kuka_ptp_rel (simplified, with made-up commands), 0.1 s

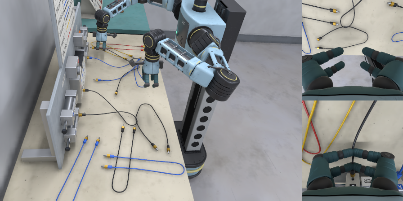R joints 93 46 -110 87 90 -69 -49, 536 -251 37, 6 0 -100, 1 100 0, 0, tips 19 -4 107, 19 5 107, -19 5 107, -19 -5 107. L joints 128 91 -113 139 -80 100 -41, 314 305 191, 0 0 -100, 0 -100 0, 36, tips 19 26 111, 19 -26 110, -19 -26 110, -19 26 110. Torso joints 682. Base. Camera 483 1154 842, -17 -74 -65, -99 13 11

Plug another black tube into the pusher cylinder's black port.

R: PTP_REL {A1 -0.19, A2 -0.58, A3 0.21, A4 -1.14, A5 0.27, A6 -0.09, A7 -0.58}
R: GRIP(0.3)
L: GRIP(35.7)
